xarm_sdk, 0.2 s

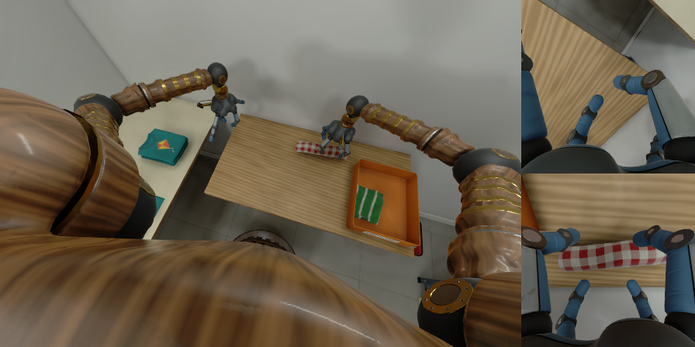R 731 -182 950, -1 1 -100, 70 71 0, 114, tips 0 -70 179, 63 0 179, 0 64 179, -63 0 179. L 674 383 1008, 0 1 -100, 23 97 1, 30, tips 0 25 179, 145 0 158, 0 -25 179, -146 0 157. Base. Camera 97 20 1780, 40 13 -91, 30 -95 0
right.set_servo_cartesian([731.4, -181.9, 949.9, -179.9, -0.8, 135.5])
right.set_gripper_position(494)
right.move_thumb(0.0, -69.7, 179.0)
right.move_index(63.2, 0.2, 178.6)
right.move_middle(0.2, 63.5, 178.7)
right.move_ring(-63.1, 0.2, 178.6)
left.set_servo_cartesian([674.4, 383.3, 1008.1, 179.2, 0.1, 167.0])
left.set_gripper_position(133)
left.move_thumb(0.0, 25.1, 178.6)
left.move_index(145.3, -0.1, 158.3)
left.move_middle(-0.3, -25.0, 179.0)
left.move_ring(-146.3, -0.1, 157.3)
base.move(0.0, 0.0, 0.0)

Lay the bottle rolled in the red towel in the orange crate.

right.set_servo_cartesian([752.9, -157.7, 944.3, -179.9, -0.2, 139.7])
right.set_gripper_position(496)
right.move_thumb(0.0, -67.3, 179.0)
right.move_index(67.5, 0.2, 178.5)
right.move_middle(0.2, 67.0, 178.6)
right.move_ring(-67.4, 0.2, 178.4)
left.set_servo_cartesian([674.5, 383.7, 1007.7, 179.3, 0.1, 167.0])
left.move_thumb(0.0, 25.4, 178.5)
left.move_index(145.8, -0.1, 157.0)
left.move_middle(-0.3, -25.6, 178.5)
left.move_ring(-146.3, -0.1, 157.5)
